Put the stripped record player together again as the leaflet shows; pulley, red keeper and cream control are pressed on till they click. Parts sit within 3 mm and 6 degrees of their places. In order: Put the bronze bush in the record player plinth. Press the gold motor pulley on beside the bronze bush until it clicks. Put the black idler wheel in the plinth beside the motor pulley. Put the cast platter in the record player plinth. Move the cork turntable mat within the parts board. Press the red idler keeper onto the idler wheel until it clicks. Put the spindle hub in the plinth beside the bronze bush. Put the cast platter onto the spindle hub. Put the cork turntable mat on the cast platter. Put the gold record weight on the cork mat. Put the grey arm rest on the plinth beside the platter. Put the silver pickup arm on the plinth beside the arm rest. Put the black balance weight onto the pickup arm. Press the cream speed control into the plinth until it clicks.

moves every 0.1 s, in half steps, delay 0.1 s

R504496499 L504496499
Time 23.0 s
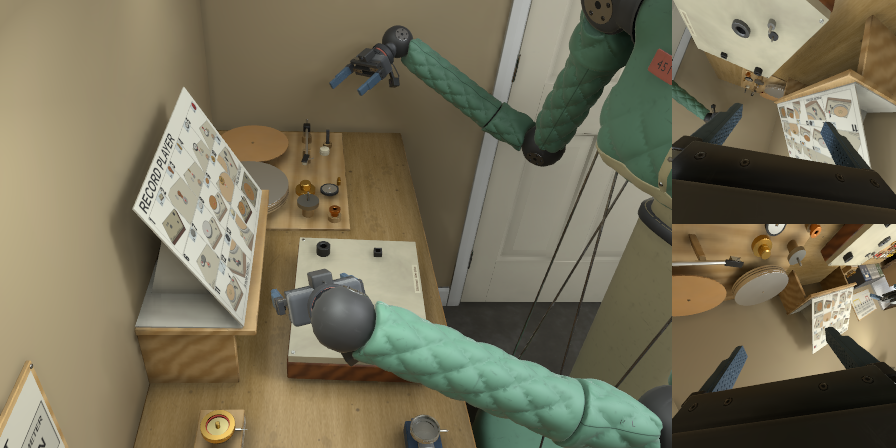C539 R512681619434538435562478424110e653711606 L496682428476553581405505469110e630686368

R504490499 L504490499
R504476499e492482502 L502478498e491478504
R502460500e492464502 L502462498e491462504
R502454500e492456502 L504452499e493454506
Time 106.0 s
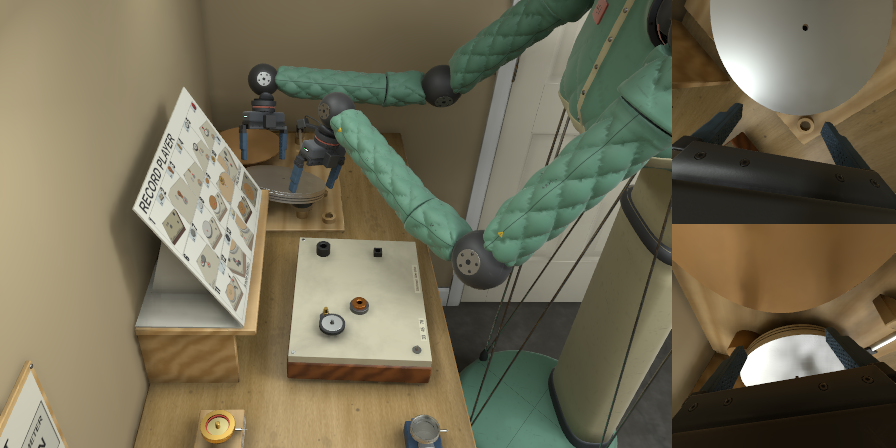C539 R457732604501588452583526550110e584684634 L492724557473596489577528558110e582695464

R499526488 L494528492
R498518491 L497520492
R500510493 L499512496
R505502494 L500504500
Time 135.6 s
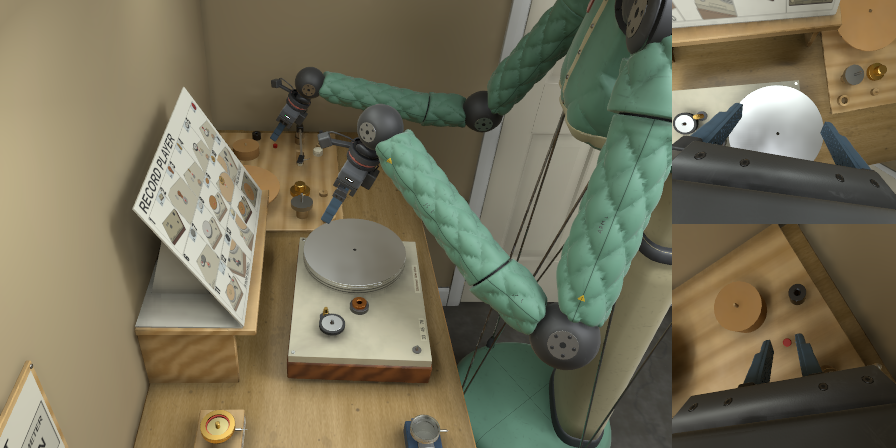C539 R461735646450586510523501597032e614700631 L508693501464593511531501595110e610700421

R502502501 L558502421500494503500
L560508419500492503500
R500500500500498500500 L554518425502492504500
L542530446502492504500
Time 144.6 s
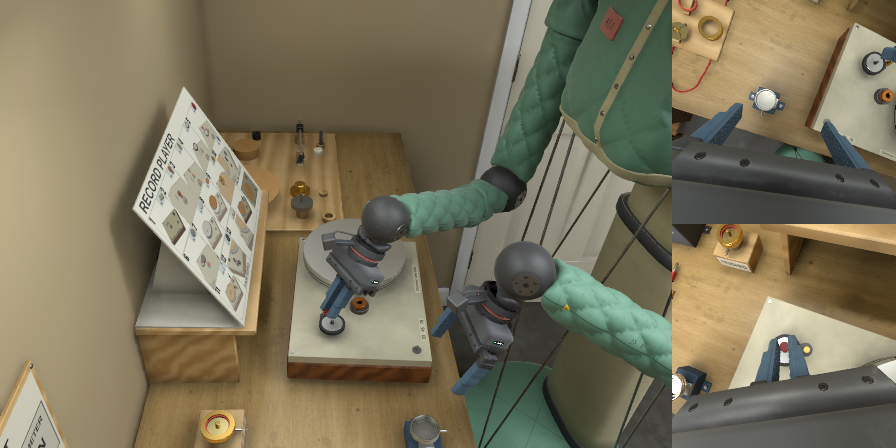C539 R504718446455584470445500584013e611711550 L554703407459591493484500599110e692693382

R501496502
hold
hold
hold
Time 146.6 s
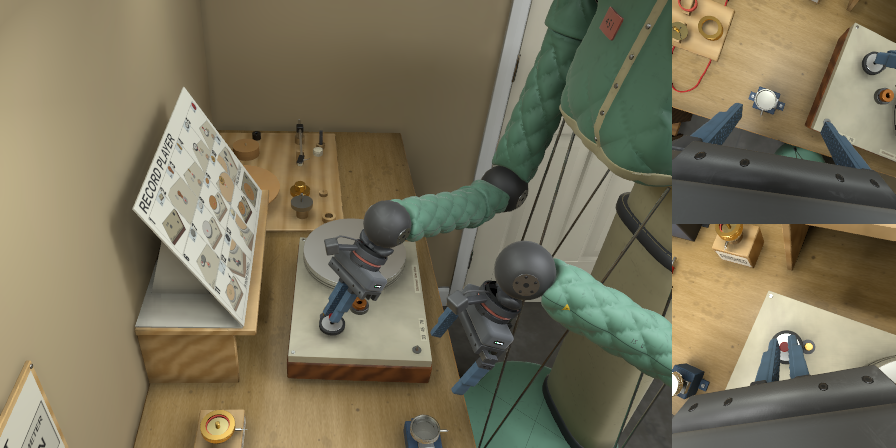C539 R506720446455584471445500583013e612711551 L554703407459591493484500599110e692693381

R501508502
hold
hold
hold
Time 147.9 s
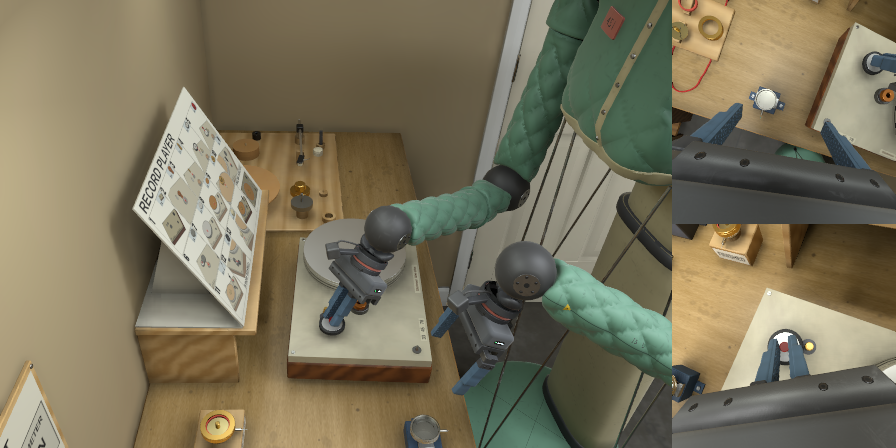C539 R506723446454584470445500583013e613711551 L554703407459591493484500599110e692693381

R503496501
R503492501
R503490501
hold
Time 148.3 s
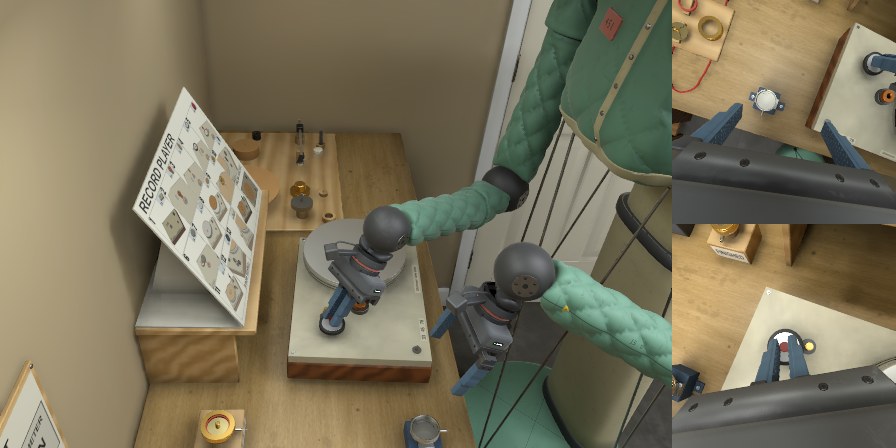C539 R506723446455585471445499583013e613711551 L554703407459591493484500599110e692693381

hold
hold
hold
R503490501498500501500
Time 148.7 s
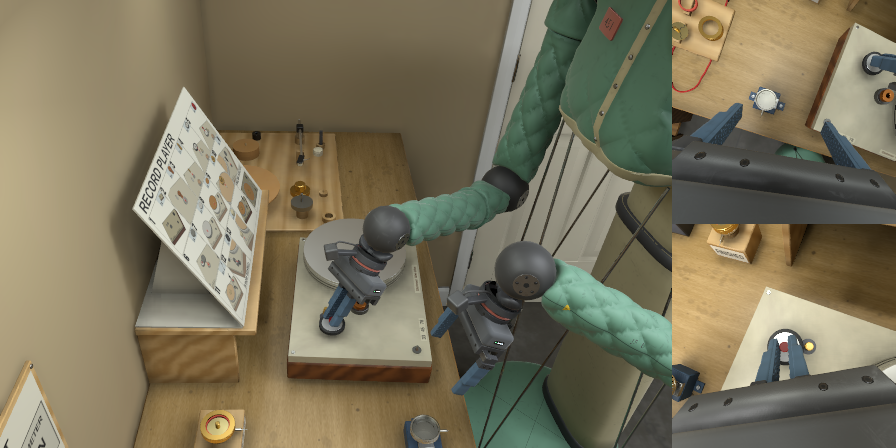C539 R506723446455585471445499583013e613711551 L554703407459591493484500599110e693693381

hold
hold
R501496502500500500500
hold
hold
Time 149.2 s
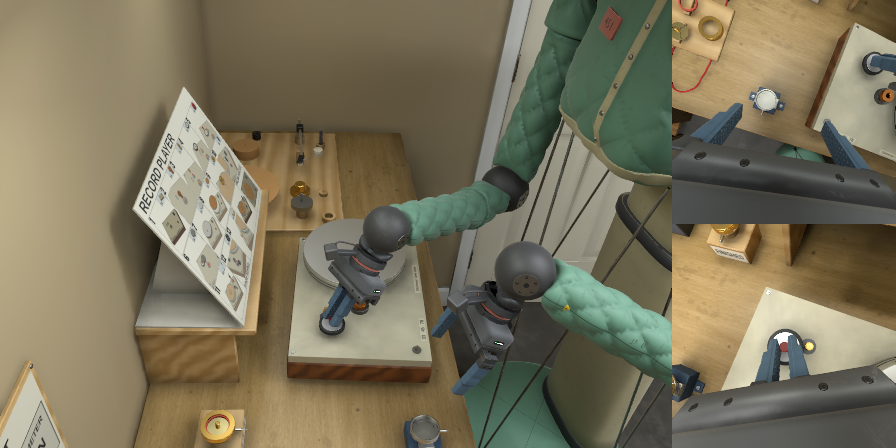C539 R506723446455585471445499584013e613711551 L554703407459591493484500599110e693693381

hold
R501498502
hold
hold
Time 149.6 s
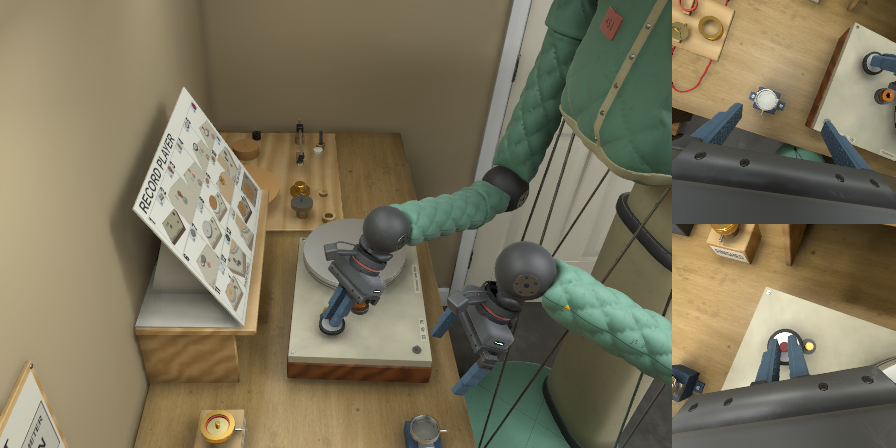C539 R506723446455585471445499584013e613711551 L554703407459591493484500599110e692693381

hold
hold
hold
hold
hold
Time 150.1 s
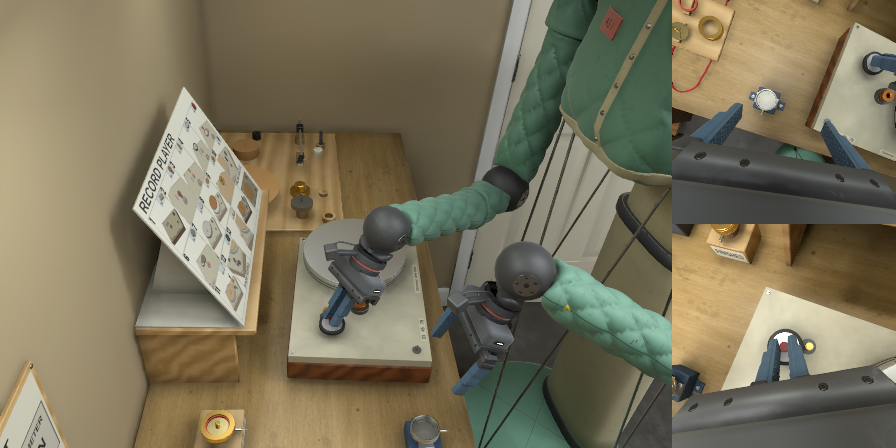C539 R506723446455585471445499584013e613711551 L554703407459591493484500599110e692693381

R501496502500500500510
R501496502500500500509
hold
hold
R502494504
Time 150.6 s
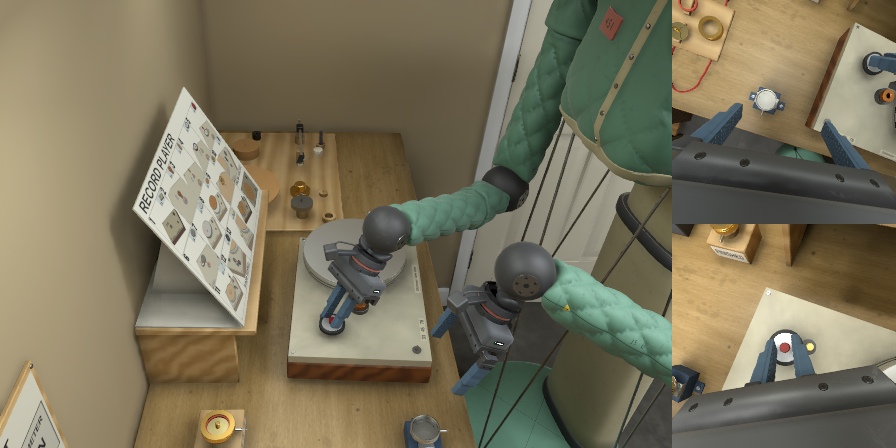C539 R506723446455585471445499584022e613711551 L554703407459591493484500599110e692693381

R502472504498502501500
R502450508498506501508
R495454543500510500500
R487470583499514498512
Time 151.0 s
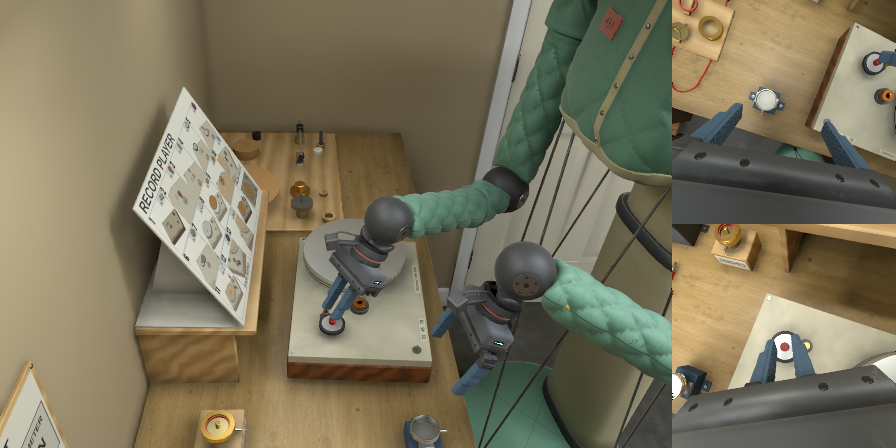C539 R505715450454584473449500586030e613711551 L554703407459591493484500599110e692693381

R484486605499514498500
R483496608501512497505
R482500606502512499500
R482498606502512499506
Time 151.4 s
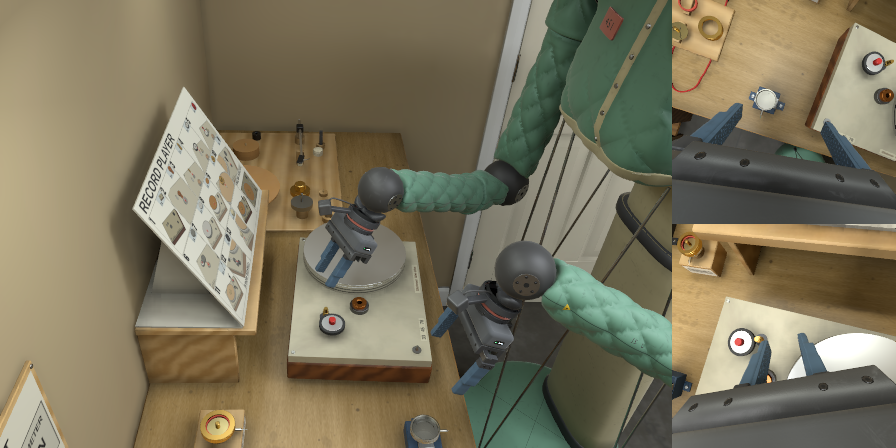C539 R501714470453585477456501590039e615712559 L554703407459591493484500599110e692693381

R483498610501512497500
R482498606499514498505
R483500608500514500500
R484500609502514499505
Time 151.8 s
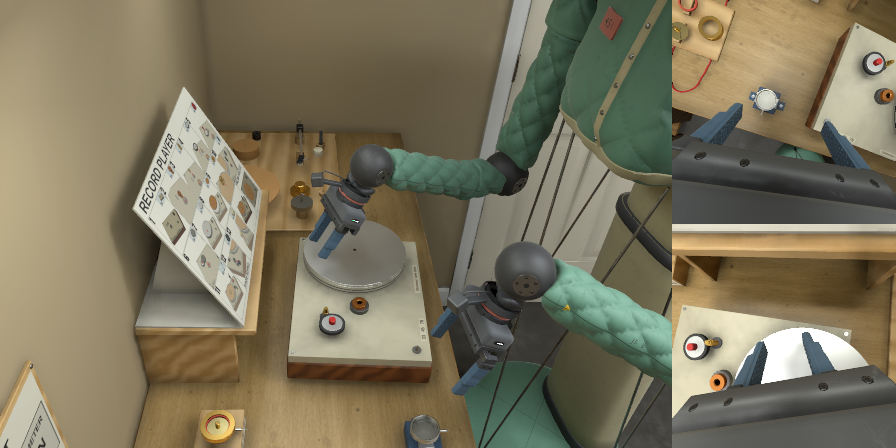C539 R497714493452586481465501594050e618713571 L554703407459591493484500599110e693693381

R482498608501514497500
R482500606501514497505
R483500608502514499500
R483498608502512499506
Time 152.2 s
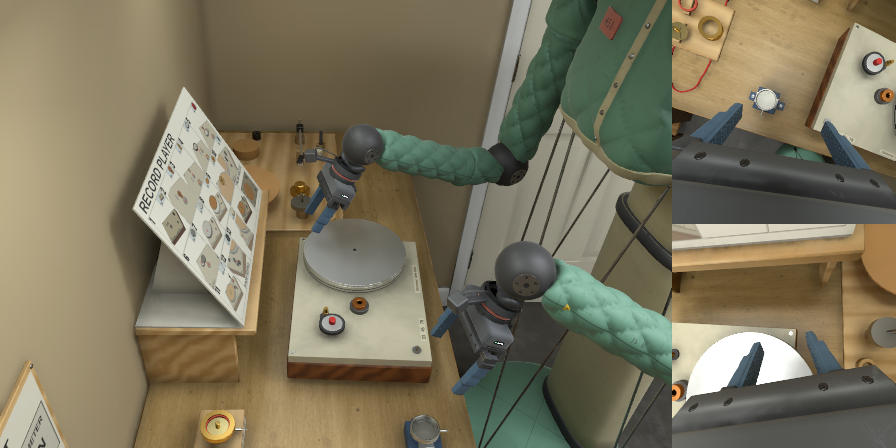C539 R493715517452587487475501597060e621713582 L554703407459591493484500599110e693693381

R482498608499512498500
R483500610499514498504
R485502607502514499500
R484504605502512499507
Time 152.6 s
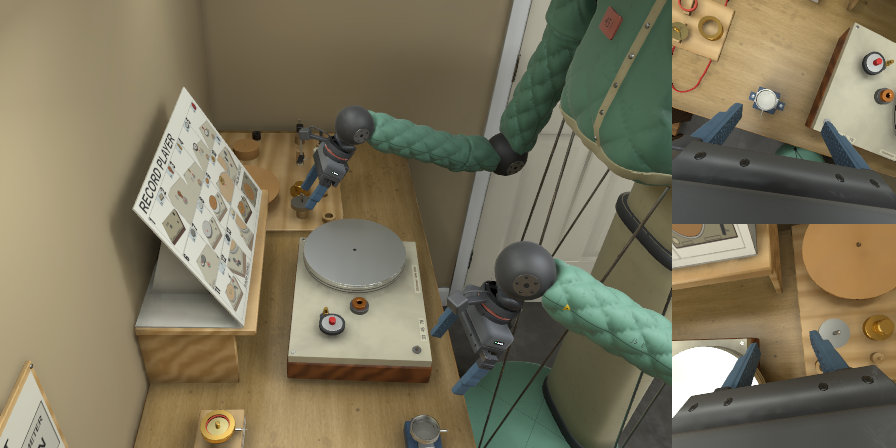C539 R489715541452587492485501599070e623711592 L554703407459591493484500599110e693693381

R486510586502510499500
R489516571502512499500
R495520543499510498500
R499518521500506500500
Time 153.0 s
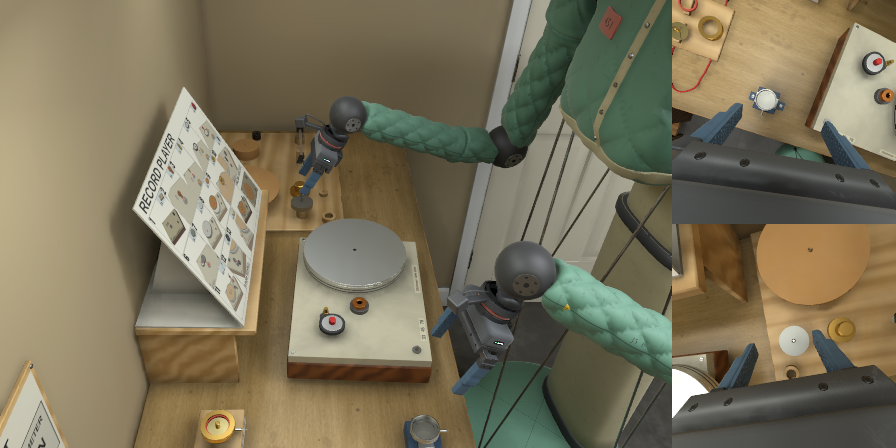C539 R486718558452588496493501600077e625710600 L554703407459591493484500599110e693693381

R500510509500504500500
R502504504
hold
hold
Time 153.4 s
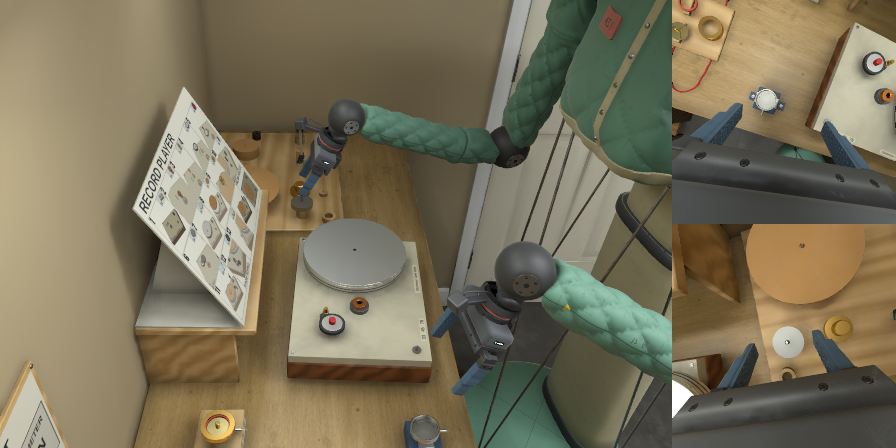C539 R486721559453588497496501600077e626710600 L554703407459591493484500599110e693693381

hold
R497514504502500499500
R493530504
R493534504
R497532504
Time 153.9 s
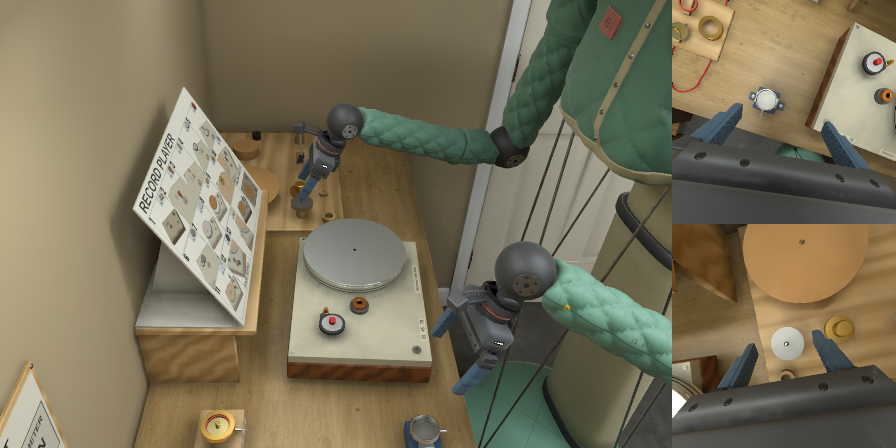C539 R485724560453588498496500600077e626710600 L554703407459591493484500599110e693693381

R501530502500500500500
R501528502
R501526502
R503524501
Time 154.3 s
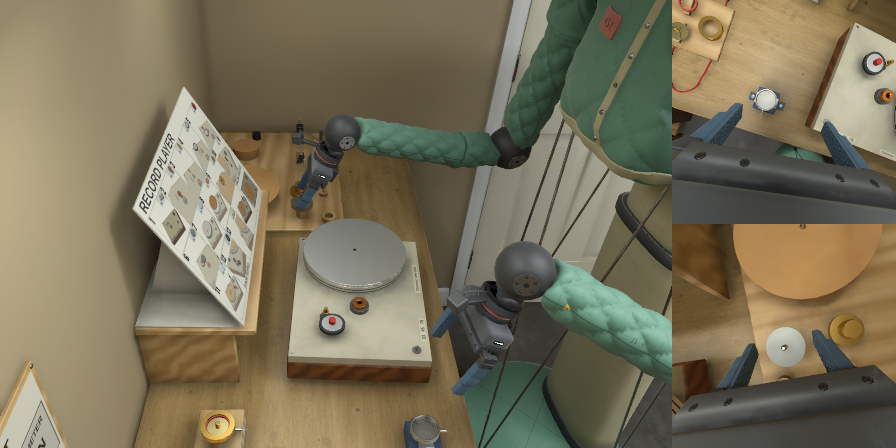C539 R484732560453588498496500600077e628710599 L554703407459591493484500599110e693693381

R503520501
R501510502
R501504502
hold
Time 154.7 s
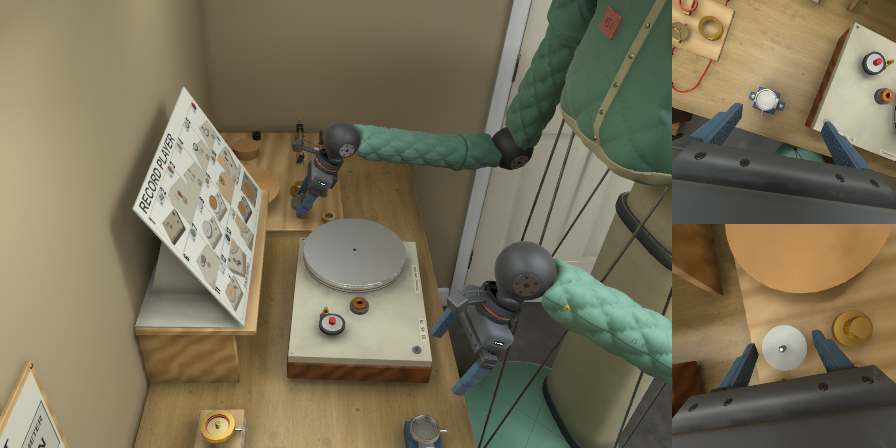C539 R485736560453588498496500600077e628711599 L554703407459591493484500599110e693693381

hold
R501496502500500500460
R501496502500500500460
R501498502500500500460
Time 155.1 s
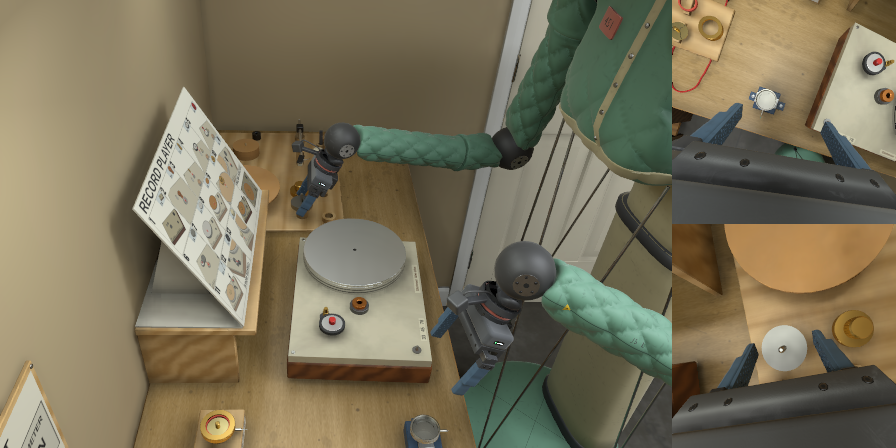C539 R484736560453588498496500600064e628711599 L554703407459591493484500599110e693693381

R503498501500500500460
R503498501500500500490
R501498502500500500490
R502498504500500500490
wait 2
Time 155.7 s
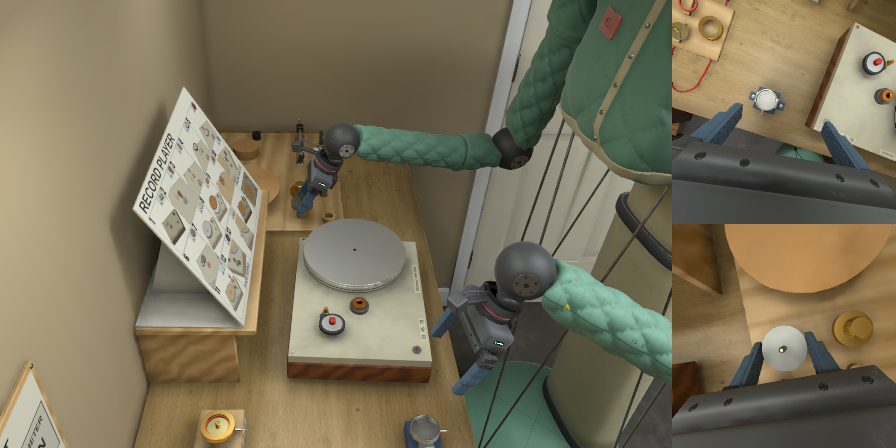C539 R485736560453588498496500600057e628711599 L554703407459591493484500599110e693693381

R501498502
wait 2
R501476502
R501454502
R501436502500496500500
R502426499500490500500
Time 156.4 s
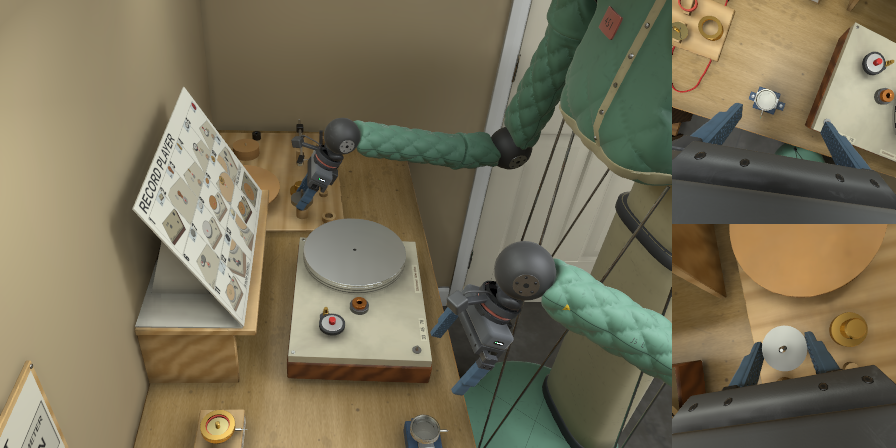C539 R484732560453588498496500600057e627710599 L554703407459591493484500599110e693693381

R506412490500484500500
R510406477500476500500
R520424447498474501500
R530456419498476501500
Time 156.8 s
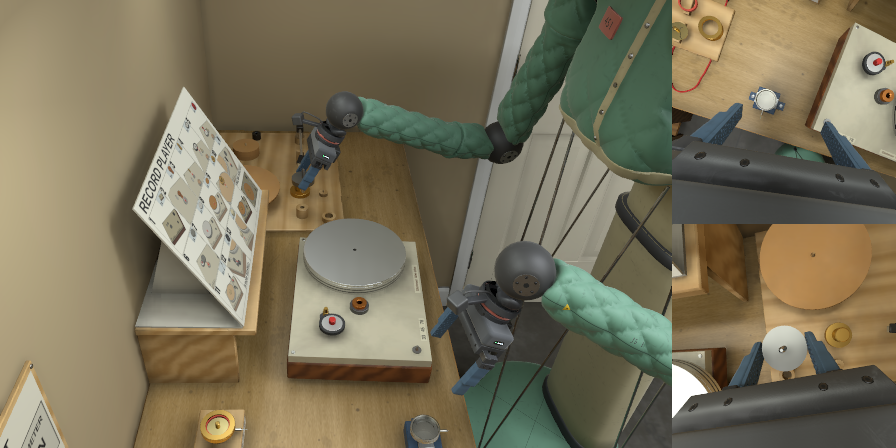C539 R485713557454588493483499599057e621708604 L554703407459591493484500599110e693693381

R536476400500476500500
R537490398500478500500
R538496395500478500500
R539498397499478498500
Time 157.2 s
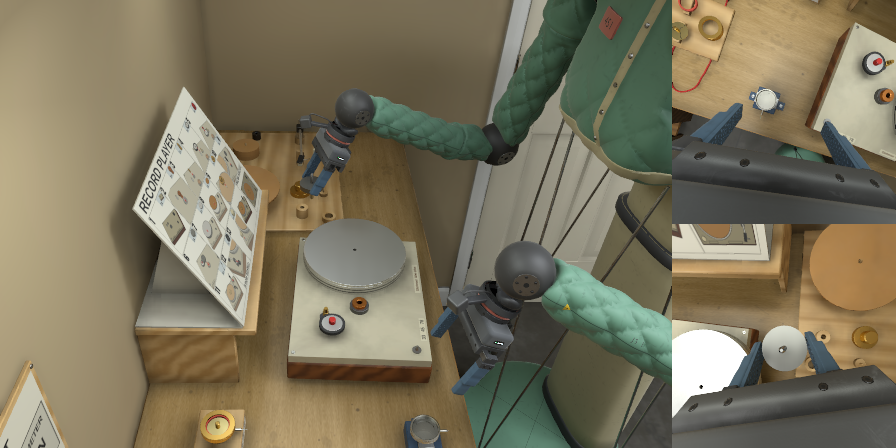C539 R492708537456588485466499594057e619709600 L554703407459591493484500599110e693693381

R539498401497480499500
R537498402498480501500
R538496399500478500500
R537496402500478500500
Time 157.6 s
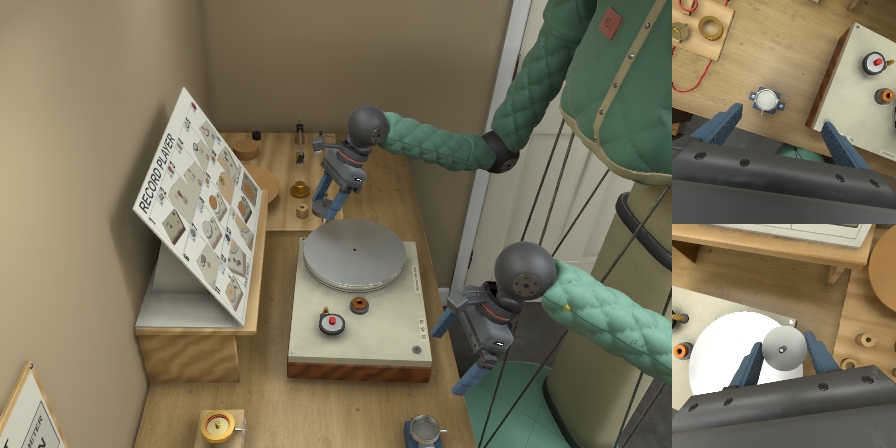C539 R502708511459588477450499587057e616711590 L554703407459591493484500599110e693693381

R539498401498478501500
R540498398497478499500
R537496402499480498500
R538496399500480500500
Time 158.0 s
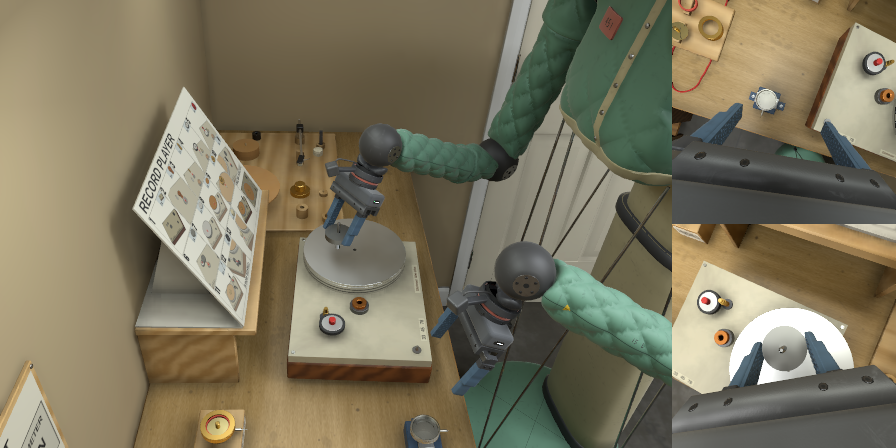C539 R510708488464588470436500577057e613711581 L554703407459591493484500599110e693693381

R538500404500480500500
R537504407498482501500
R531512425498482501500
R524520442499482498500
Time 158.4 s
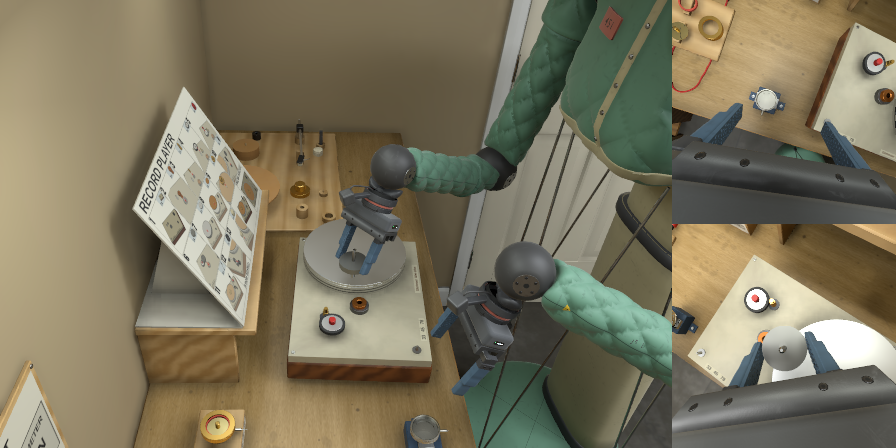C539 R516709469468588467427499569057e611712573 L554703407459591493484500599110e693693381

R514520470499486498500
R506516490498490501500
R504508500
hold
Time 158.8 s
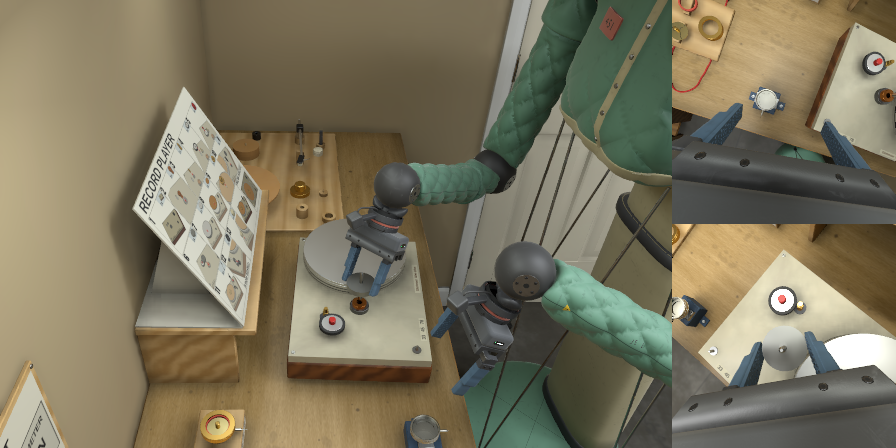C539 R520713460472588463420500560057e610711571 L554703407459591493484500599110e692693381

hold
hold
hold
hold
hold
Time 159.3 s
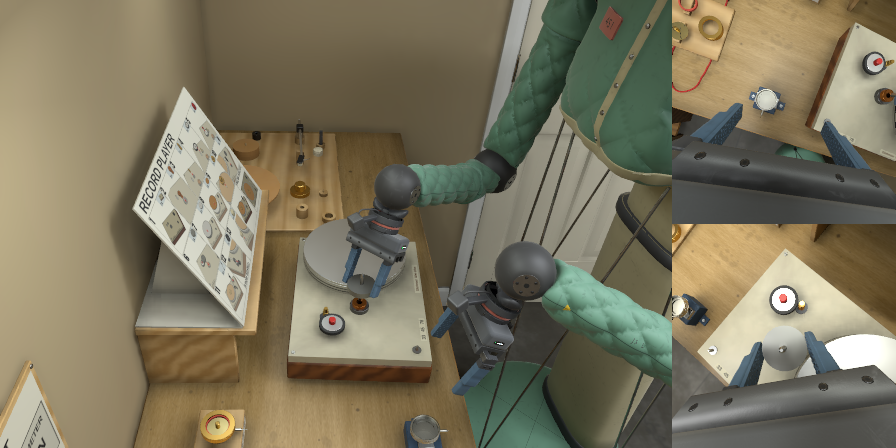C539 R520714460472588463420500560057e610711571 L554703407459591493484500599110e693693381

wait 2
R501498502
R499500503
R500502504
R500506504
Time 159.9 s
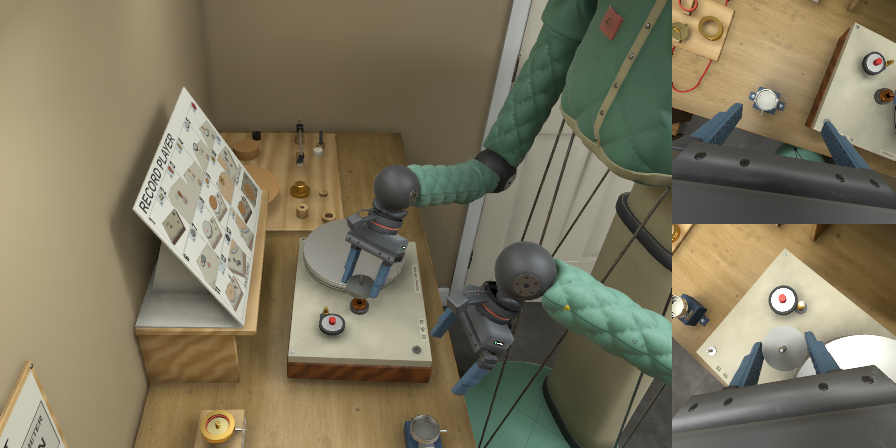C539 R520714460472588463420500560057e610711571 L554703407459591493484500599110e693693381

R502508504
R502506504
R501506502
R501506502
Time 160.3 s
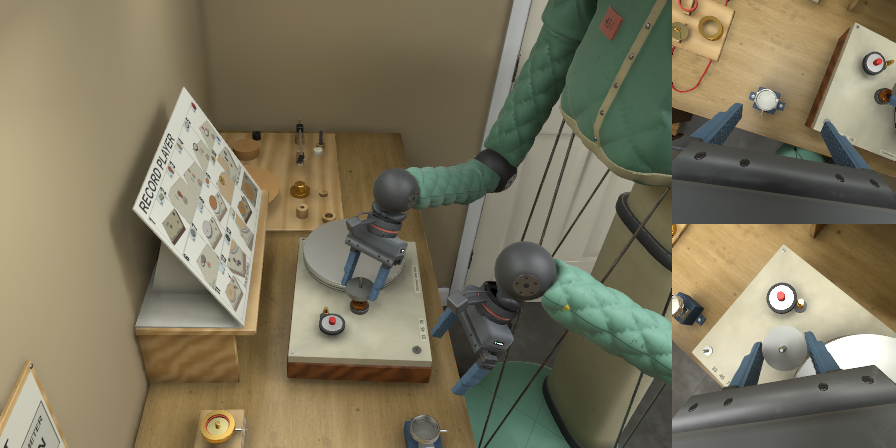C539 R520716460472588462420500560057e611712572 L554703407459591493484500599110e693693381

R501508502
R501508502500500500500
R502506504
R502506504
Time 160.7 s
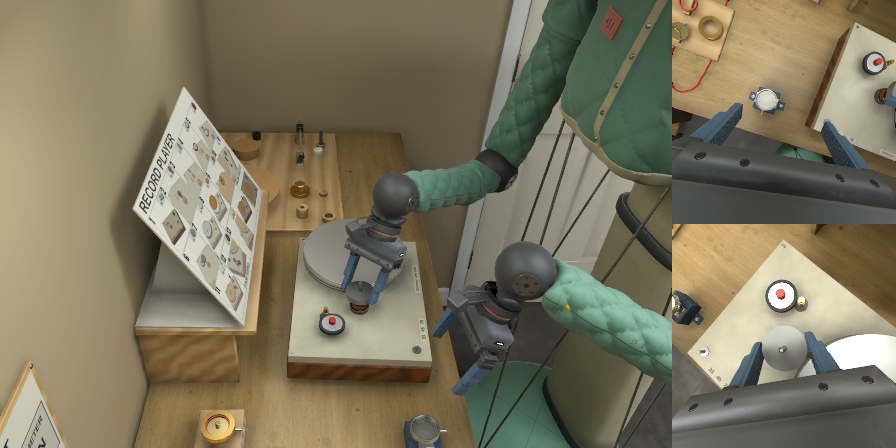C539 R520719460472588463420500560057e611712572 L554703407459591493484500599110e692693381

R501508502
R501508502
R502506504
R502506504
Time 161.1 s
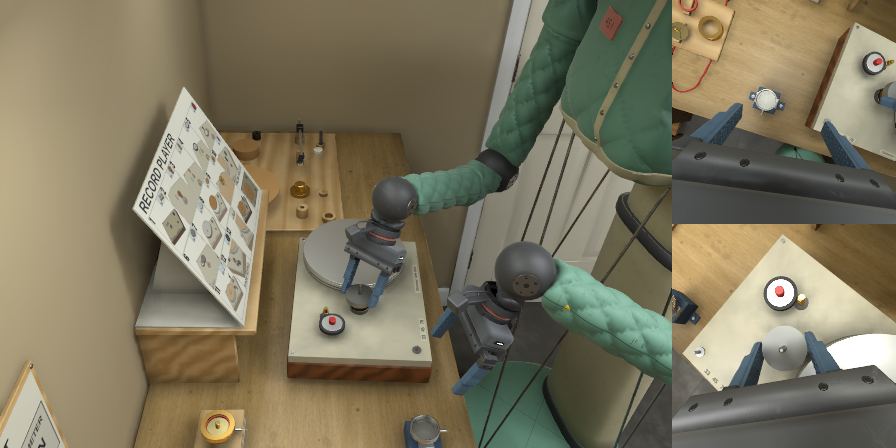C539 R520722460472588463420500560057e612712573 L554703407459591493484500599110e693693381

R501506502
R501506502
R501504502500500500510
R501502502500500500508
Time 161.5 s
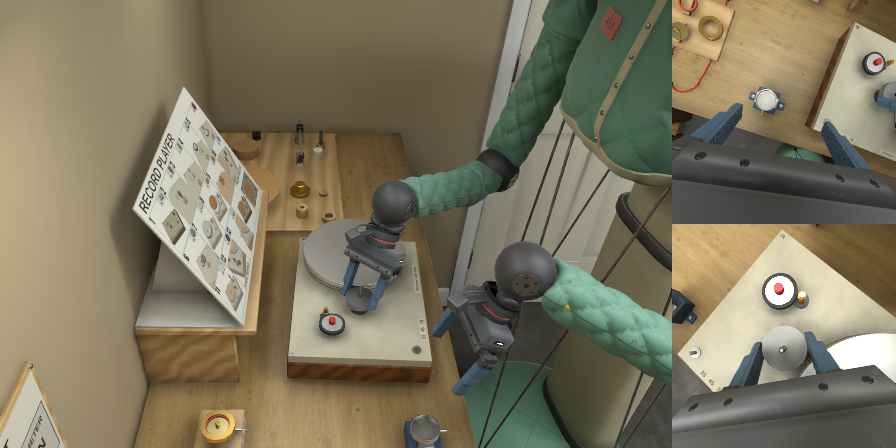C539 R520723460472588463420500560057e613712573 L554703407459591493484500599110e692693381

hold
hold
hold
hold
R502474504e494500488 L498498510499510498500
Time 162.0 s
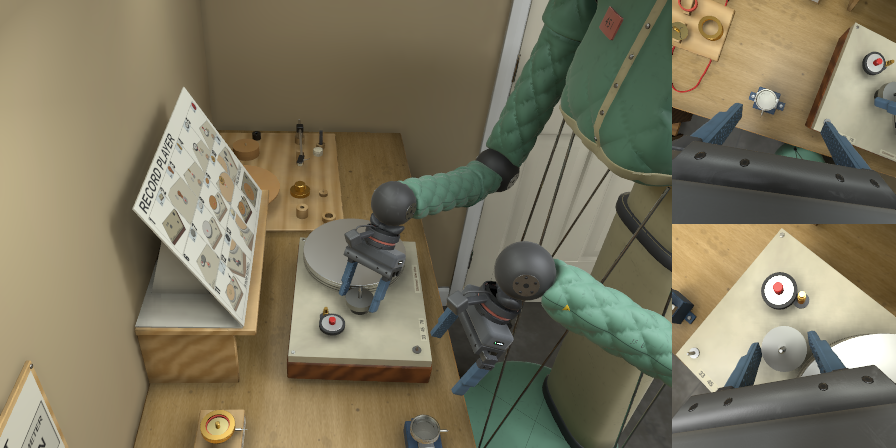C539 R519724460472589463420500560065e613712573 L554703407459591493484500599110e693693381

R502454504e490498480 L494498519498522496500
R501448502500510496503e493498472 L490500528498526496500
R501454506498524492506 L485502537496526497500
R501466515497538486500 L480502549496528497500
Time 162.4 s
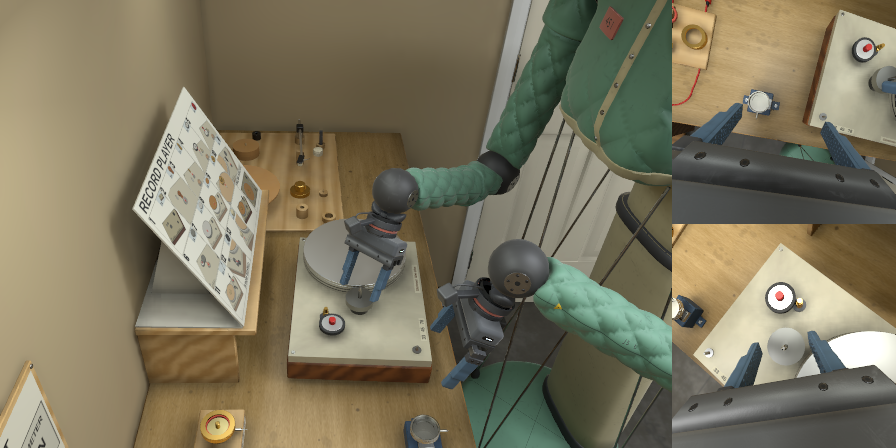C539 R519714461472589465425503567066e613712568 L552704412460592499502502600110e687691376

R500480527495546482509 L475502560498530496500
R496488545494550480500 L472504564498532496500
R495492565496552479504 L472504564498532496500
R494492580497552481500 L473502561497532495500
